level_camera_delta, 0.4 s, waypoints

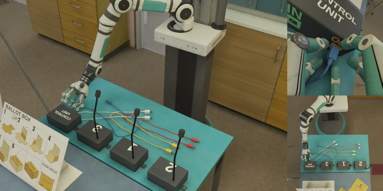R -410 1235 1447, -51 50 -70, -69 26 68, 47, tips 0 -31 146, 29 -9 146, 18 25 146, -18 27 146, -30 -11 146. Base. Camera 2053, 0 63 78, 100 1 0

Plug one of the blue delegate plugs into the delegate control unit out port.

R524482518502518498502t500500500i501500500m500501500r499500500l493501501 B500500500
